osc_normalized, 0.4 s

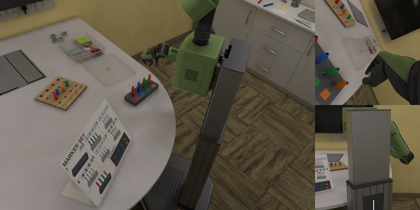R 395 -339 178, 2 -40 -91, 100 -7 5, 4, tips 15 33 125, 16 60 126, 6 44 74, -10 40 67. Base. Camera -92 1025 1247, 20 -68 -70, -93 -35 8

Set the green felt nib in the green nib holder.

[-0.075, 0.205, -0.055, -0.194, -0.090, 0.620, 0.92, 0.000, 0.000, 0.000, 0.000, 0.000, 0.000, 0.000, 0.000, 0.000, 0.000, 0.000, 0.000, 0.000, 0.000, 0.000]
